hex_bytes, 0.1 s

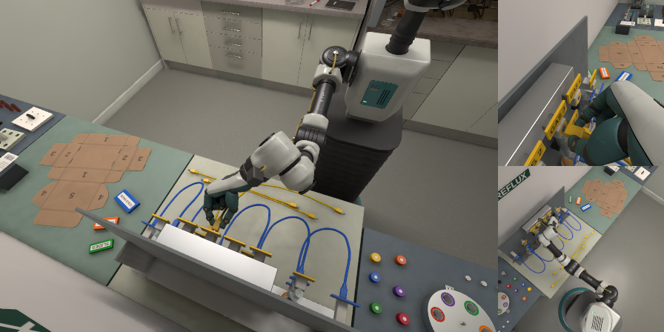R -94 513 196, -19 78 -59, -95 0 31, 2, tips 16 35 124, 16 59 125, 7 45 62, -10 42 56, -22 42 51. Base. Camera 1679, -3 82 57, 100 4 0

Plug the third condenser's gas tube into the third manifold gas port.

7F980C7F3800800800FFF7EA7748467E6894854800800800800800800800800800800800800
